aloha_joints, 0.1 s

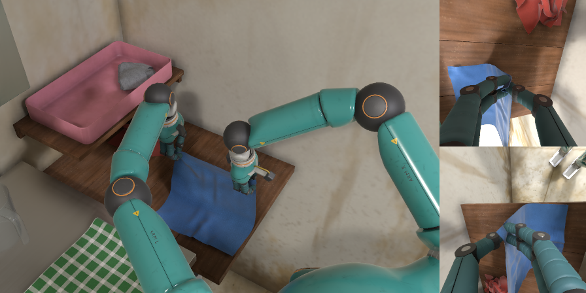R joints 143 24 -121 85 -58 65 118, 505 4 972, 18 -21 -96, -66 70 -28, 0, tips 0 -17 143, 12 -6 144, -12 -5 145. L joints 103 41 -66 48 -88 81 -19, 692 150 975, 19 -21 -96, 65 -71 28, 0, tips 0 -5 143, 12 -14 146, -12 -15 145. Torso joints 444. Base. Camera -221 311 1848, 70 -22 -68, -28 -96 2
[1.793, 0.721, -1.151, 0.839, -1.536, 1.415, -0.330, 0.00, 0.000, -0.005, 0.143, 0.012, -0.014, 0.146, -0.012, -0.015, 0.145, 2.497, 0.421, -2.112, 1.480, -1.017, 1.138, 2.057, 0.00, 0.000, -0.017, 0.143, 0.012, -0.006, 0.144, -0.012, -0.005, 0.145, 0.444, 0.000, 0.000, 0.000]

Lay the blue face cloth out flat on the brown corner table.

[1.788, 0.641, -1.151, 0.720, -1.543, 1.365, -0.382, 0.00, 0.000, -0.014, 0.137, 0.012, -0.006, 0.142, -0.012, -0.007, 0.142, 2.462, 0.429, -2.146, 1.476, -1.059, 1.100, 2.052, 0.00, 0.000, -0.008, 0.140, 0.012, -0.011, 0.141, -0.012, -0.011, 0.141, 0.444, 0.000, 0.000, 0.000]
